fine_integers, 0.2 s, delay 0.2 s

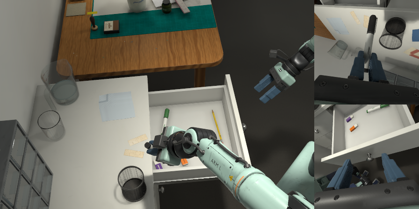R 263 -240 193, 35 66 -67, 67 -67 -31, 66. L 339 253 368, 66 7 -75, -42 86 -29, 16. Camera -64 596 1272, 44 -41 -80, -75 -66 -7
26282,-24037,19303,-23201,-7891,-7905,6587,33913,25283,36806,-6650,23266,-1554,1571

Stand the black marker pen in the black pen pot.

26255,-24054,19310,-23206,-7890,-7907,6587,32165,30751,37782,-4284,23647,1432,0
